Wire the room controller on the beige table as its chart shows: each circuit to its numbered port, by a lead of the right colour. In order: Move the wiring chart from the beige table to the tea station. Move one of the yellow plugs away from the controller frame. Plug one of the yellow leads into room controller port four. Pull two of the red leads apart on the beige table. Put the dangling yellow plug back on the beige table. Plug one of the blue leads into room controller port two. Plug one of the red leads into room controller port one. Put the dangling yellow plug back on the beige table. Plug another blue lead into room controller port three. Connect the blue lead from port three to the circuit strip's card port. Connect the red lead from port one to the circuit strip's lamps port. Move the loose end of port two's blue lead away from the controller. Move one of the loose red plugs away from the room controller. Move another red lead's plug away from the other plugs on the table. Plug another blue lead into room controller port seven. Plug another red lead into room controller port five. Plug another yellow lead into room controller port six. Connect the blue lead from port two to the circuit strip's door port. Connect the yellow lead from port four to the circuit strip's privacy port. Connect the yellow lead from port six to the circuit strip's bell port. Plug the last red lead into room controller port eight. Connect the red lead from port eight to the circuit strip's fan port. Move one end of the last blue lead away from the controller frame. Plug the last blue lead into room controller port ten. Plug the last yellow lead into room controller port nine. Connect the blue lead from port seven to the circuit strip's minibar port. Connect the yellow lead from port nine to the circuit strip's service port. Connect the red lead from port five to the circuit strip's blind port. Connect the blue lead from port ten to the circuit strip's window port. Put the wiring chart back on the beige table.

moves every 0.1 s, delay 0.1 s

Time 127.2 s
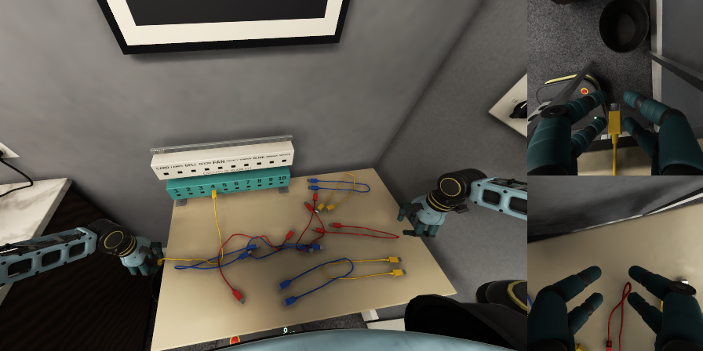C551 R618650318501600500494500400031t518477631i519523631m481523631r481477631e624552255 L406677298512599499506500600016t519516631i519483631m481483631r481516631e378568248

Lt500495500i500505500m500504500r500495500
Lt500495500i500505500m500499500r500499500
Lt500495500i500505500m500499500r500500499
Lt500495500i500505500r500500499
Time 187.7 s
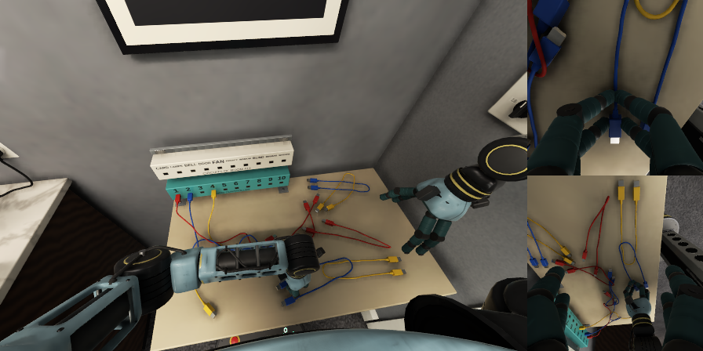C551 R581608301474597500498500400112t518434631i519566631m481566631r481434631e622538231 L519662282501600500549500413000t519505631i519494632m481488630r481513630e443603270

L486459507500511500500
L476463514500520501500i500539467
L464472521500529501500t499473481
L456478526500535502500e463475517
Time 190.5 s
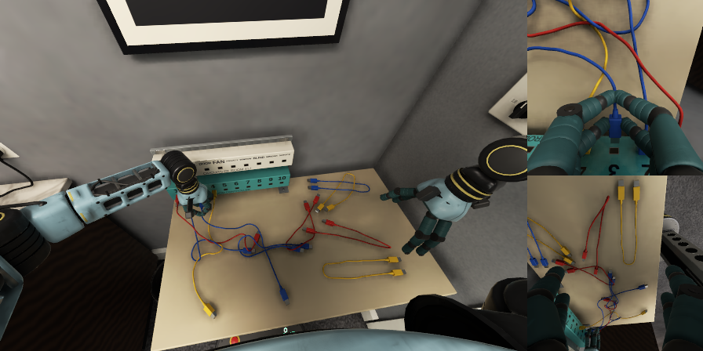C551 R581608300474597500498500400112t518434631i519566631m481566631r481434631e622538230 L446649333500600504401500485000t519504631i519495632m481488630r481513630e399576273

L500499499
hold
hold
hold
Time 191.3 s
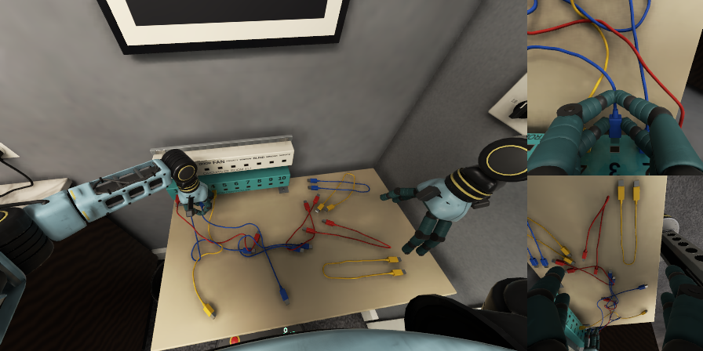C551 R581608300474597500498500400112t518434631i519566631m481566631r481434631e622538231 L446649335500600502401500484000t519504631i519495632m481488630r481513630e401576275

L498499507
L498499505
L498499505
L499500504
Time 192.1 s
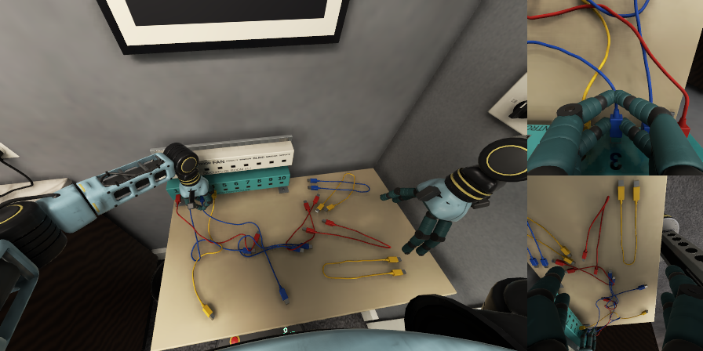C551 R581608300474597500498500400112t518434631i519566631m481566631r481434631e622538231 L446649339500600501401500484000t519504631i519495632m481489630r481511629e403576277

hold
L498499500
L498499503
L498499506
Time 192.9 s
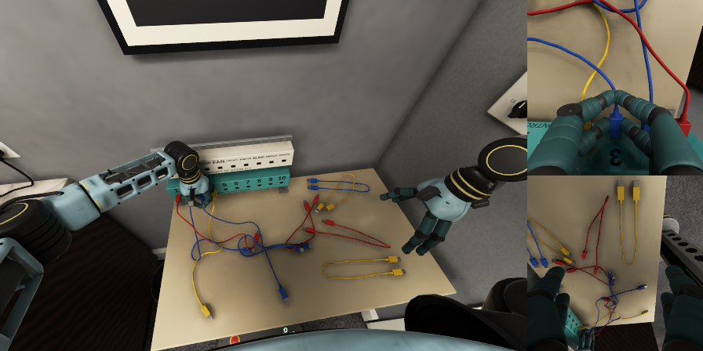C551 R581608301474597501498500400112t518434631i519566631m481566631r481434631e622538232 L445649342500600501401500484000t519504631i519495632m481489630r481512630e405576279

L498501503
L499500498
hold
hold
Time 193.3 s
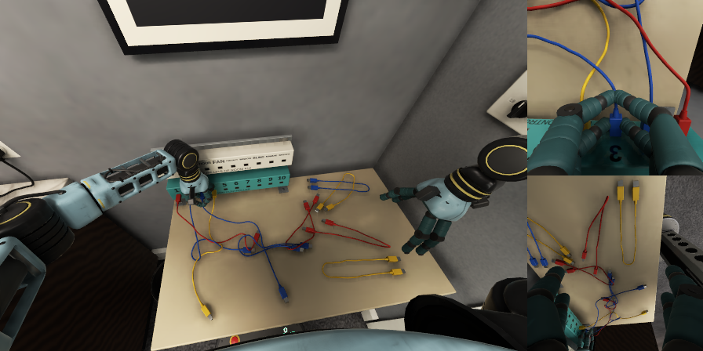C551 R581608301474597500498500400112t518434631i519566631m481566631r481434631e622538231 L445649342500600501401500484000t519504631i519495632m481488630r481512630e405576278

hold
L499500499
hold
Lm500537474
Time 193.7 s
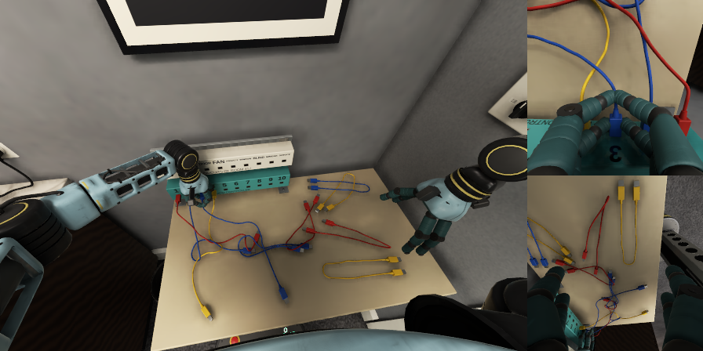C551 R581608301474597500498500400112t518434631i519566631m481566631r481434631e622538231 L445649341500600501401500484000t519504631i519495632m481488631r481513630e405576278

Lt499483489i500529479m500528483r500472483
Lt499502497i500505494m500508495r500491495
Lt500516500i500486499m500492500r500506500
Lt500516501i500482500m500490501r500508501
Li500481501m500490501r500509501
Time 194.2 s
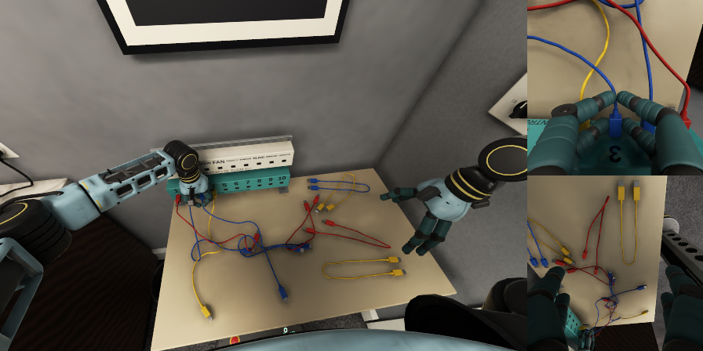C551 R581608300474597500498500400112t518434631i519566631m481566631r481434631e622538231 L445649341500600502401500484014t519517630i519486630m481483631r481517630e405576278

Li500491501m500495501r500505501
L500499498i500498500
hold
L500498499i500501500r500499500
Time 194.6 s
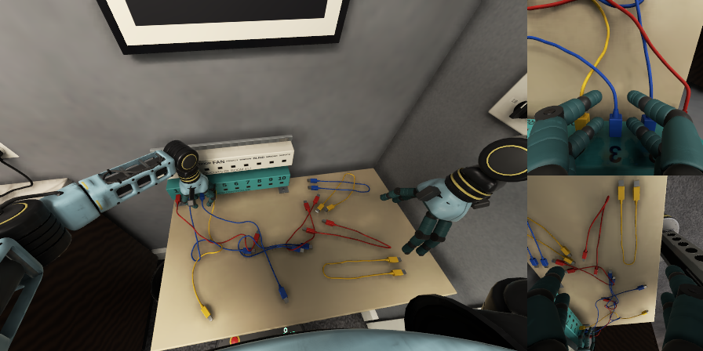C551 R581608300474597500498500400112t518434631i519566631m481566631r481434631e622538230 L445649341500600502401500484028t519521631i519478631m481478631r481522631e405576278

L500497498
L500493493
L501489485
L504482472500502500500m500501500e481491490
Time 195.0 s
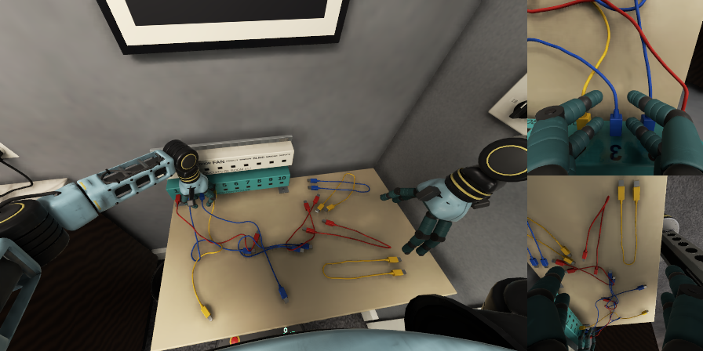C551 R581608300474597500498500400112t518434631i519566631m481566631r481434631e622538230 L446647339500600502401500484027t519521631i519478631m481478631r481521631e403575276

L508478461500506500500e477489487
L514482458500516500500
L520490460499527500500
L525498465498536500500
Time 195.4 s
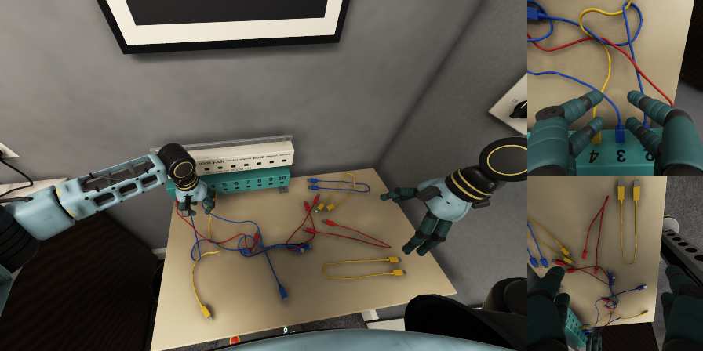C551 R581608300474597500498500400112t518434631i519566631m481566631r481434631e623538231 L450641327500600503400500499027t519521631i519478631m481479631r481521631e396572273

L527502468498541500500
L528504470499543500500
L529505470499543500500
L530504471499543500500e510498509
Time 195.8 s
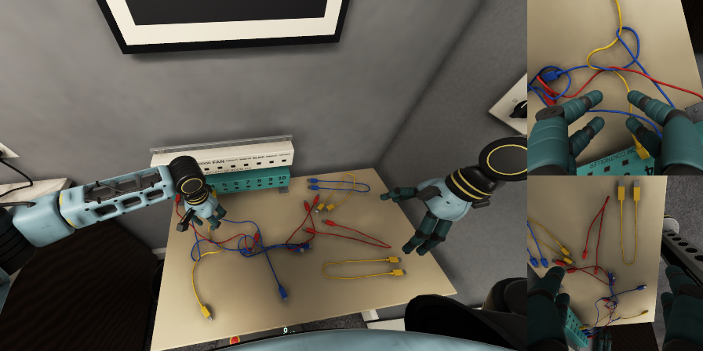C551 R581608300474597500498500400112t518434631i519566631m481566631r481434631e622538230 L460642316500600502412499547027t519521631i519478631m481479631r481521631e397573273

L530504471499543500500e512499510
L530504473500544500500
L531504474500543500500m500499500
L532504474500543500500
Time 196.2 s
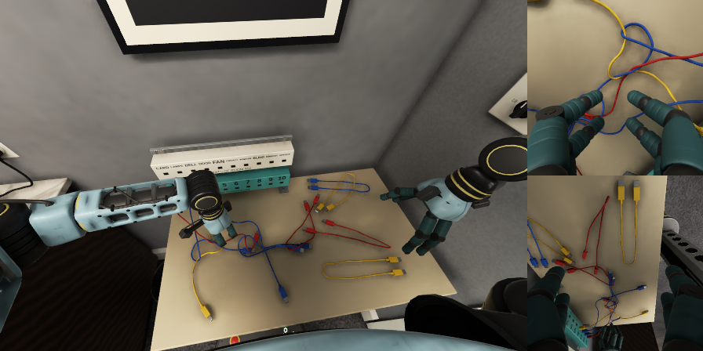C551 R581608300474597500498500400112t518434631i519566631m481566631r481434631e622538231 L470643307500600501447499585027t519521631i519478631m481479631r481521631e401573277

L532504475500543500500
L533504475500543500500
L534504475500543500500
L535504475500543500500
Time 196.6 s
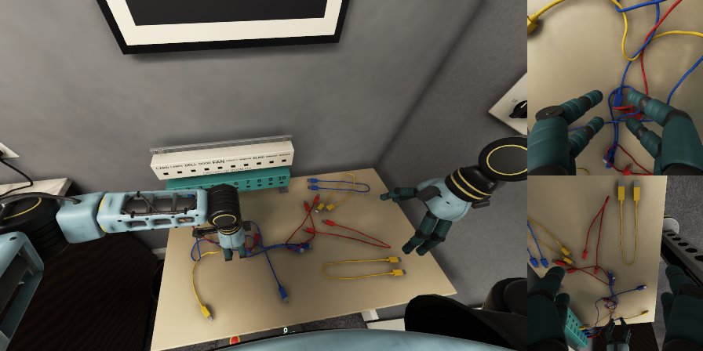C551 R581608300474597500498500400112t518434631i519566631m481566631r481434631e622538231 L482645298500600501496499600027t519521631i519478631m481478631r481521631e409574281

L536504475500543500500
L537504475500543500500
L538504474500543500500
L539504474500543500500e540498512
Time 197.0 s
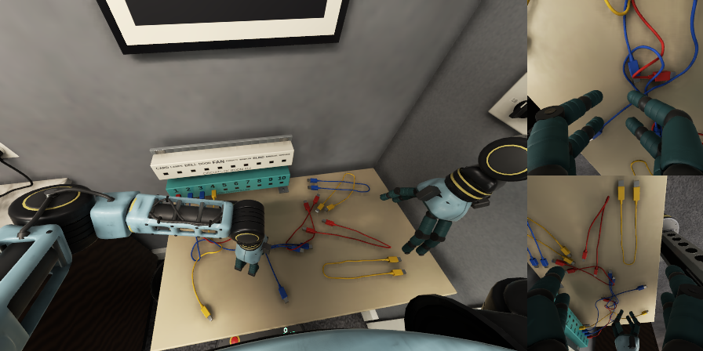C551 R581608300474597500498500400112t518434631i519566631m481566631r481434631e622538231 L495647290499600500547500588027t519521631i519478631m481478631r481521631e421574286

L539504474500543500500
L536507476501540500500
L531512478500534499500
L521517484500523499500
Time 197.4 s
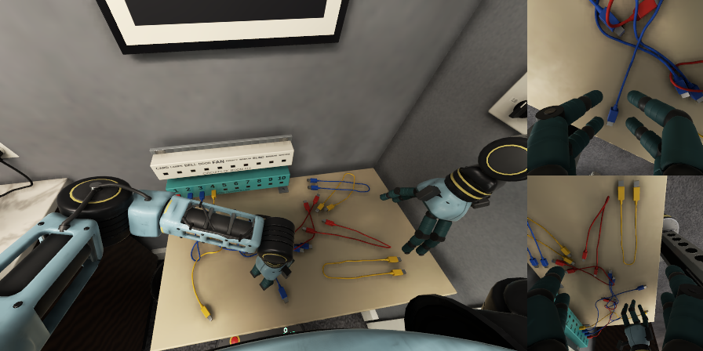C551 R581608300474597500498500400112t518434631i519566631m481566631r481434631e622538231 L507649282499600501583501556027t519521631i519478631m481478631r481521631e434574288

L511519491500512499500
L503514496
hold
hold
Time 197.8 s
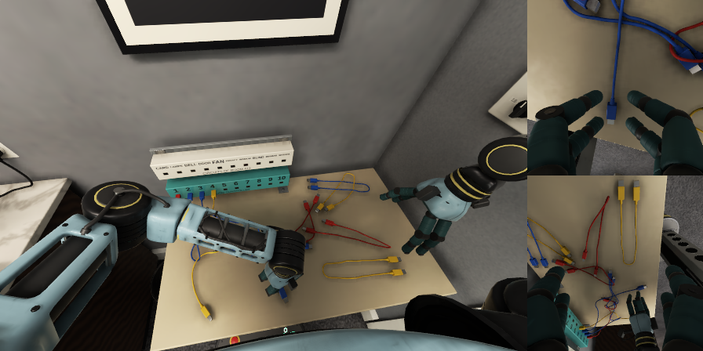C551 R581608301474597500498500400112t518434631i519566631m481566631r481434631e622538231 L511655280499600501588500547027t519521631i519478631m481478631r481521631e438577288

hold
L498507498500503500500
L498515496501505500500
L497521496501506500500
L498521496
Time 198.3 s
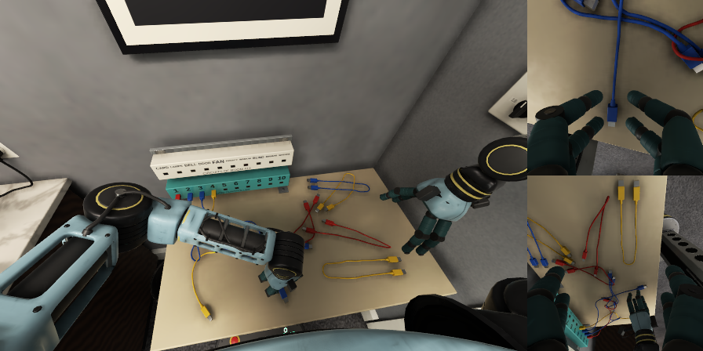C551 R581608301474597500498500400112t518434631i519566631m481566631r481434631e622538231 L510658279499600501590500544027t519521631i519478631m481478631r481521631e439578287

L498518497
L499514499500501499500
L499509499
hold
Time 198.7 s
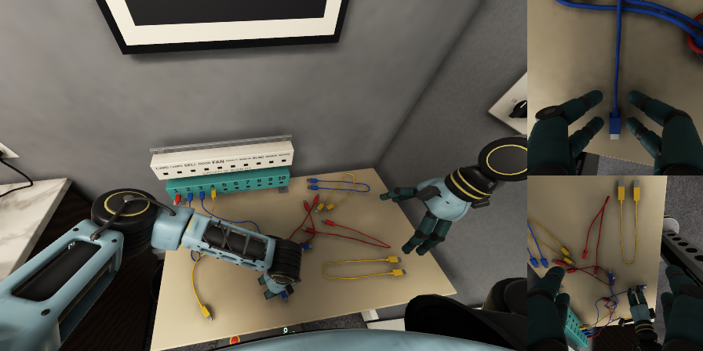C551 R581608301474597500498500400112t518434631i519566631m481566631r481434631e622538231 L510664279500600501591500542027t519521631i519478631m481478631r481521631e439581286

hold
hold
Lt500495500i500504500m500506500r500495500
L500501499
Lt500495500i500504500m500506500r500495500
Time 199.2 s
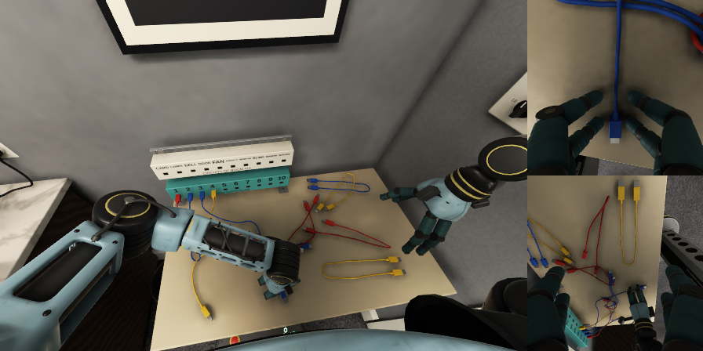C551 R581608301474597500498500400112t518434631i519566631m481566631r481434631e622538231 L510665279500600501591499541023t519519631i519480631m481480631r481519631e439581286

Lt500495500i500504500m500506500r500495500
Lt500495500i500504500m500506500r500495500
Lt500495500i500504500m500506500r500495500
Lt500495500i500504500m500501499r500499500
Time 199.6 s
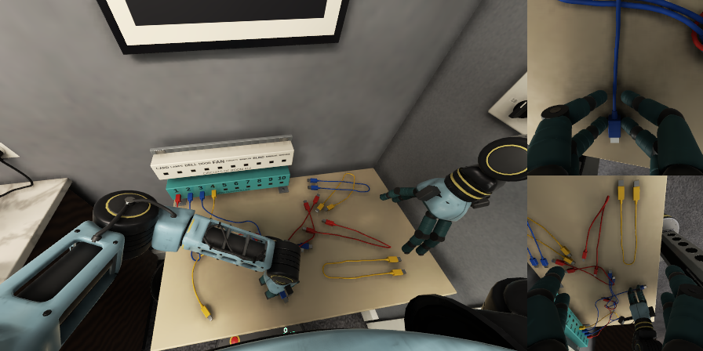C551 R581608301474597500498500400112t518434631i519566631m481566631r481434631e622538231 L510665279500600501591500541012t519513631i519485631m481484632r481514631e439581286

Lt500495500i500504500r500500499
Lt500495500i500504500r500500499
Lt500495500i500504500
Lt500495500i500504500m500501500
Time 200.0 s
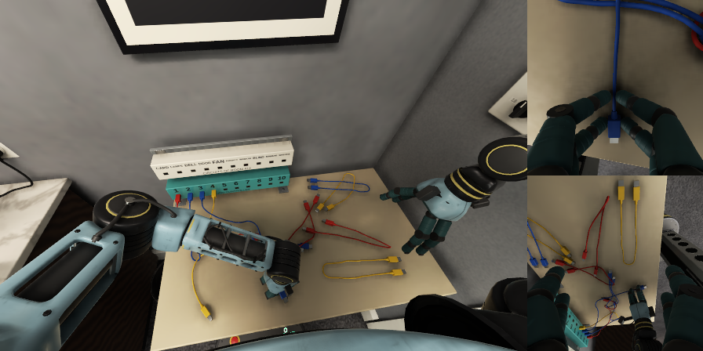C551 R581608301474597500498500400112t518434631i519566631m481566631r481434631e622538231 L510665279500600501591500541001t519507631i519489631m481484631r481514631e439581286

Lt500495500i500505500m500501500
Lt500495500m500500501
Li500506499m500500499
L498500499i500507499m500500499
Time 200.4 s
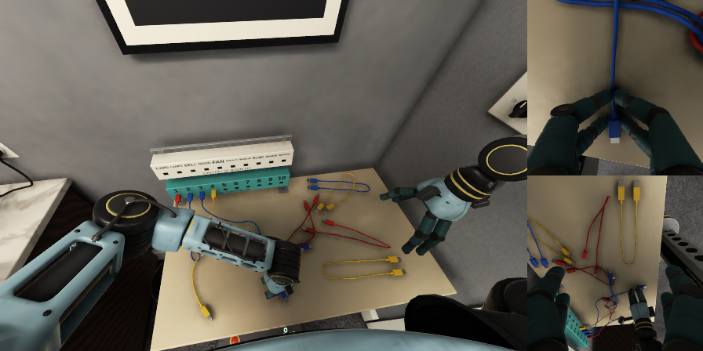C551 R581608301474597500498500400112t518434631i519566631m481566631r481434631e622538231 L510664279500600501591499541000t519504633i519489632m481483632r481515631e439581286

L498499499i500508498
L498494499t500496498i500505498
L499487499t500485492i500519490m500516494r500484493
L498473500500497500500t500476485i500533479m500530485r500470484
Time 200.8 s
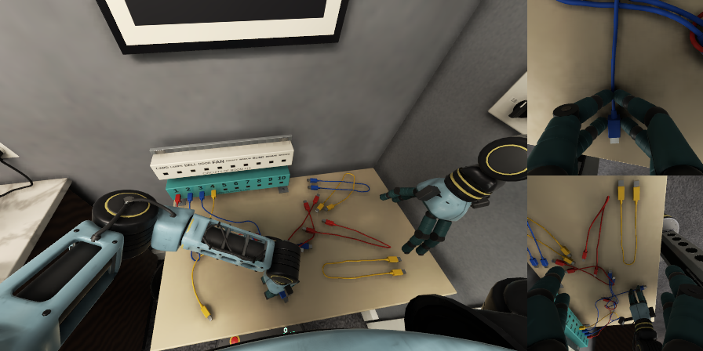C551 R581608301474597500498500400112t518434631i519566631m481566631r481434631e622538231 L510663279500600501591499541000t519504633i519490633m481483631r481514631e439580286

L495461502500492501500t500470478i500542467m500538475r500462474
L490456506500482501500t500471479i500541468
L485457509500472501500t500472480
L480459512499464500500r500464475
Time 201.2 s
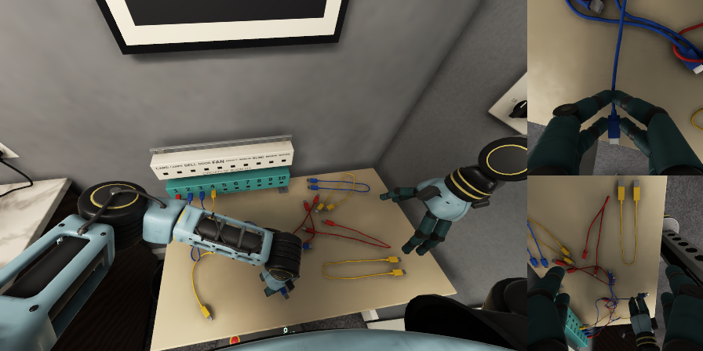C551 R581608301474596500498500400112t518434631i519566631m481566631r481434631e622538231 L508651280500600501585499553000t518502631i519491632m481486630r481511630e434575288

L478460514499460500500
L476462515499459500500
L474464515500458501500
L466471517499458501500
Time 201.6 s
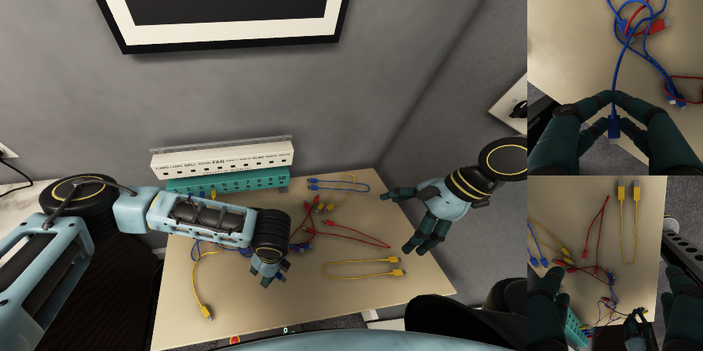C551 R581608300474596500498500400112t518434631i519566631m481566631r481434631e622538231 L501637285500600501552499585000t518502631i519491632m481486630r481511630e424571288

L458478518499458500500
L451484519499458500500
L447487520500458500500
L446488520500458500500
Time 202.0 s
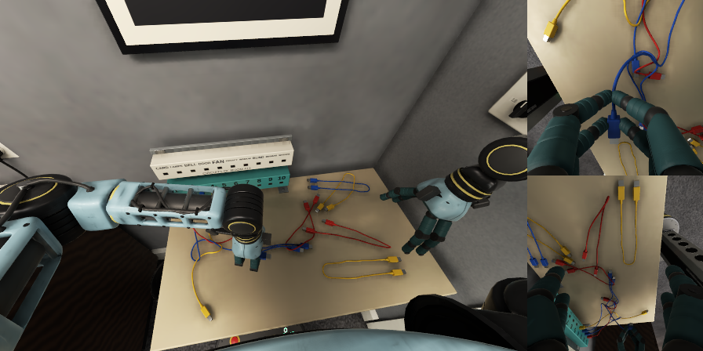C551 R581608300474596500498500400112t518434631i519566631m481566631r481434631e622538231 L487629292500600500505500600000t518502631i519491632m481486630r481511630e409568283

L447489521500458500500e458490475
L448489521500459500500
L448489521500459500500
L449489521500459499500
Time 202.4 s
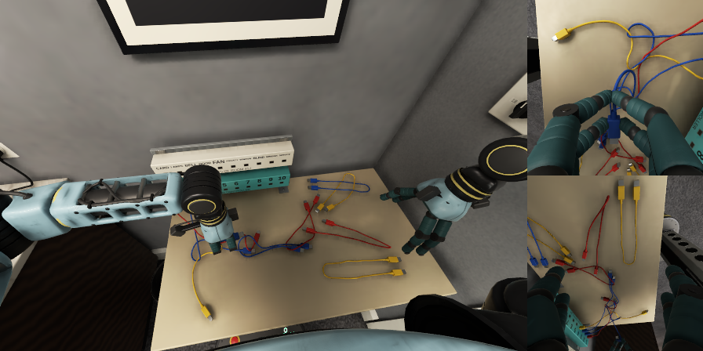C551 R581608301474596500498500400112t518434631i519566631m481566631r481434631e622538231 L469626299501600500457500590000t518502631i519491632m481486630r481511630e395565273

L450489521501458499500
L451489522501459500500
L451489523501459500500
L452489523501459500500
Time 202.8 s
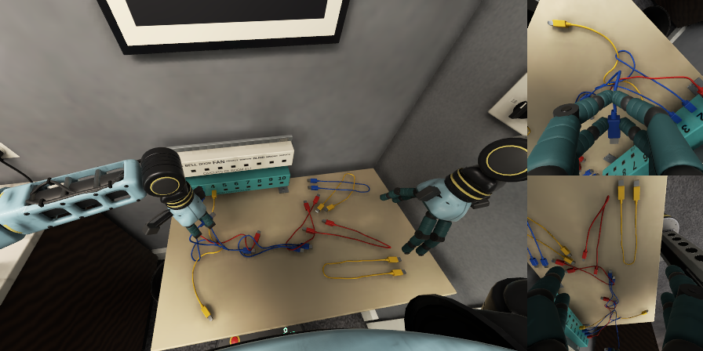C551 R581608301474596500498500400112t518434631i519566631m481566631r481434631e623538231 L452622307502600502419500558000t518502631i519492632m481486630r481511630e386563264

L452489524501459500500
L453489525501459500500e490491487
L455490526501461501500
L461494529501467501500
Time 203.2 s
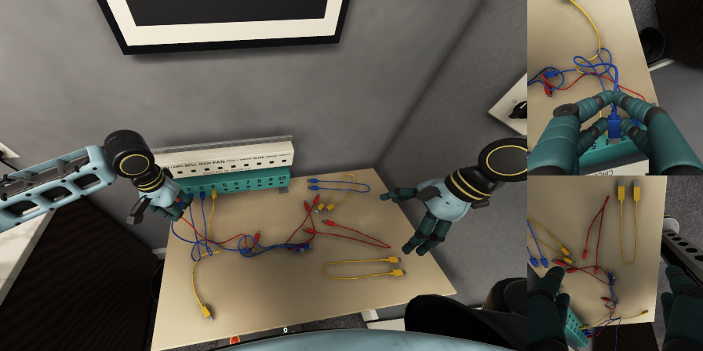C551 R581608301474597500498500400112t518434631i519566631m481566631r481434631e623538231 L436618316501600503401501513000t518502631i519492631m481486630r481511630e382561259

L470499532501476501500
L481504531501486500500i500539469
L490506526
L496505515
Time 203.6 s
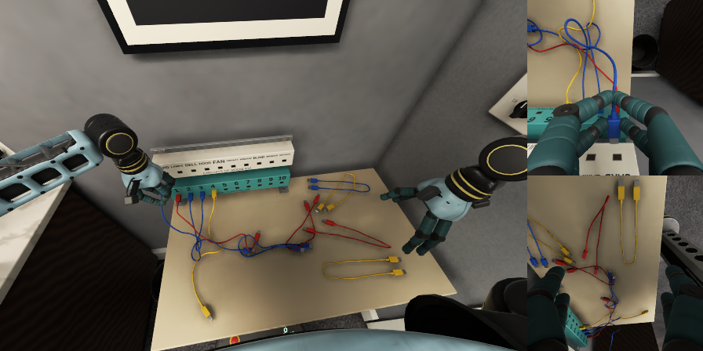C551 R581608301474597500498500400112t518434631i519566631m481566631r481434631e623538231 L426618327500600503401500485000t518502631i519492631m481486630r481511630e384561262

L499502506
hold
hold
hold
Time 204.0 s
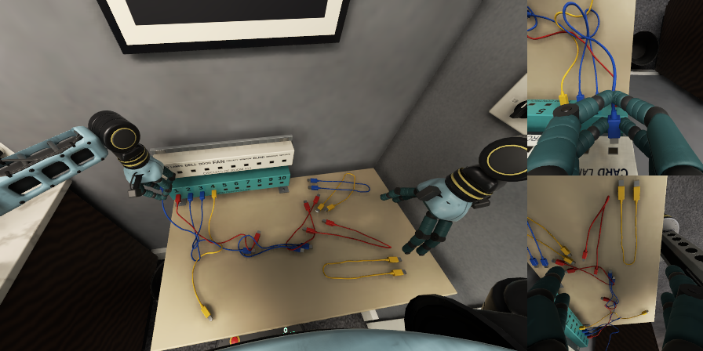C551 R581608300474597500498500400112t518434631i519566631m481566631r481434631e623538230 L425619330500600504401500485000t518502631i519492631m481486630r481511630e385561263

hold
L500499504500501500500
L499499508
L499499510499501500500
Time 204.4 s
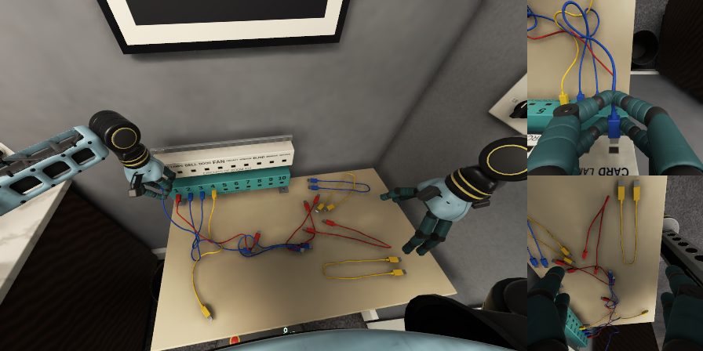C551 R581608300474597500498500400112t518434631i519566631m481566631r481434631e623538231 L425619331500600504401500485000t518502631i519492631m481486630r481511630e385561264

L498499508
L499499507
L499499506
L499500505
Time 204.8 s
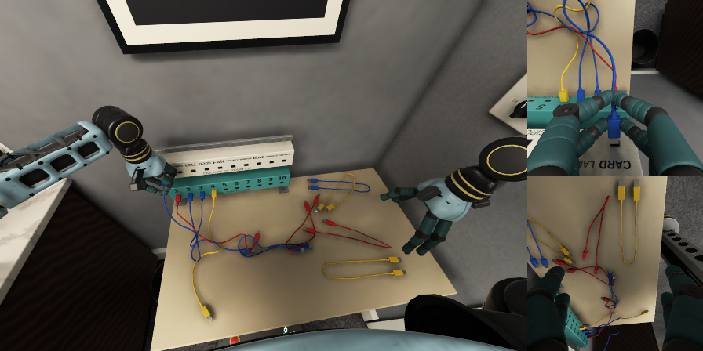C551 R581608300474597500498500400112t518434631i519566631m481566631r481434631e623538230 L425619334500600503401500486000t518502631i519492631m481486630r481511630e387561266

L499500504
hold
hold
hold
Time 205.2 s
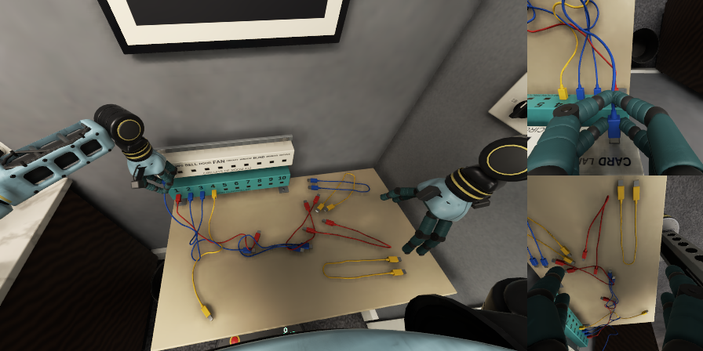C551 R581608301474597500498500400112t518434631i519566631m481566631r481434631e623538231 L425619335500600503401500486000t518502631i519492631m481486630r481511630e388561267

L499499504
L498499507
L498499511
L498500512
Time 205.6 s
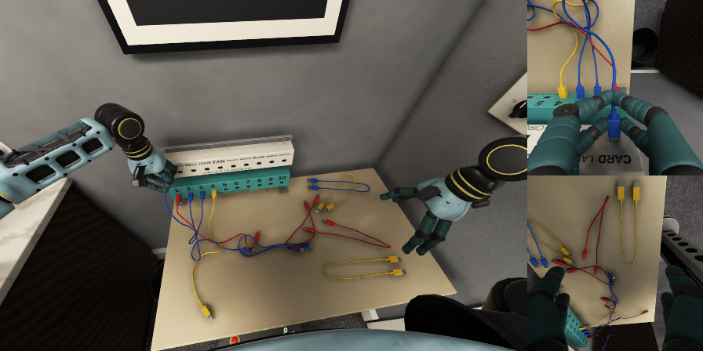C551 R581608301474597500498500400112t518434631i519566631m481566631r481434631e623538231 L425619337500600502401500486000t518502631i519492631m481486630r481511630e389561269

L498500512
hold
L499501504
L500501499
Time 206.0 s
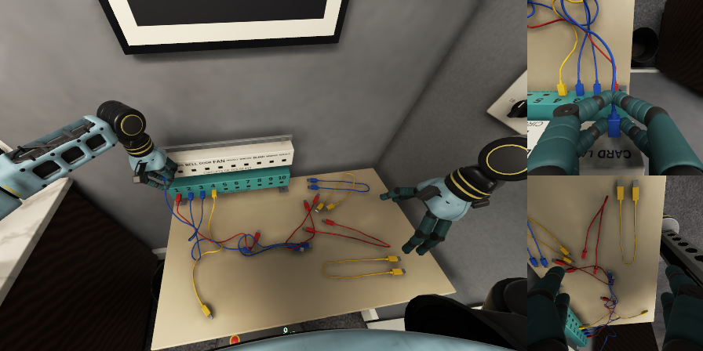C551 R581608301474597501498500400112t518434631i519566631m481566631r481434631e622538232 L424619339500600503401500486000t518501631i519492631m481486630r481511630e390562271

L500501499
L500501499501500500500
hold
hold
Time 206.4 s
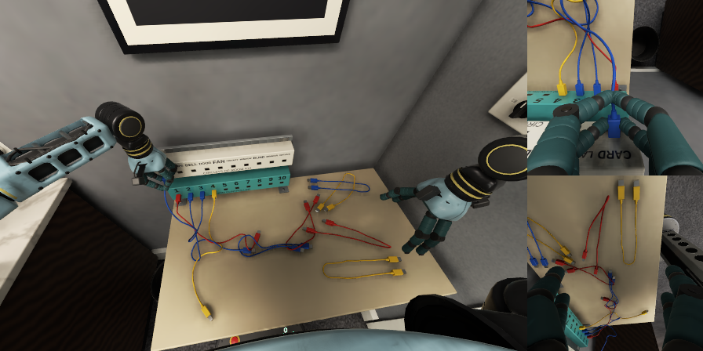C551 R581608301474597500498500400112t518434631i519566631m481566631r481434631e623538231 L424619338499600504401500486000t518501631i519492631m481486630r481511630e389561268

hold
L500500499
hold
hold
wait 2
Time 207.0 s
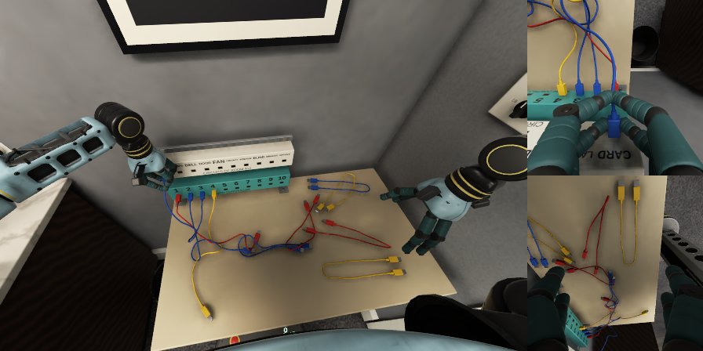C551 R581608300474597500498500400112t518434631i519566631m481566631r481434631e623538231 L424619337499600504401500486000t518502631i519492631m481486630r481511630e389561268

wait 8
Lt500476483i500536472m500534478r500467477
L500499500t500491492i500521486m500521489r500480489
Lt500511499i500497497m500501499r500501499
Lt500518500i500486500m500493501r500510501
L500500500t500519501i500483501m500492501r500510501
Lt500511501i500488502m500492501r500509501
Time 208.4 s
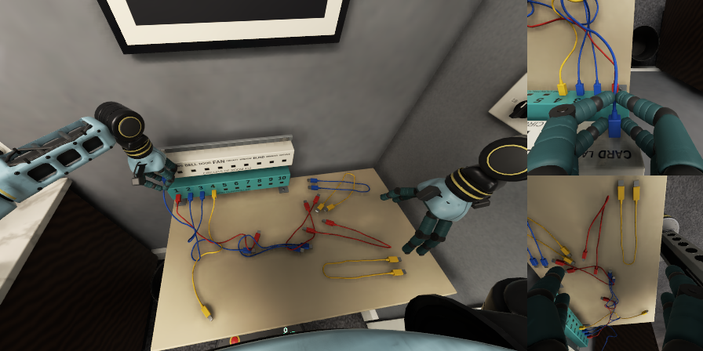C551 R581608300474597500498500400112t518434631i519566631m481566631r481434631e622538231 L424618338499600504401500486013t518515630i519486630m481483630r481517630e389561268

Lm500496501r500504501
Li500499500m500499500r500501500
L499499499r500499500
L499498499m500501500
L500496497
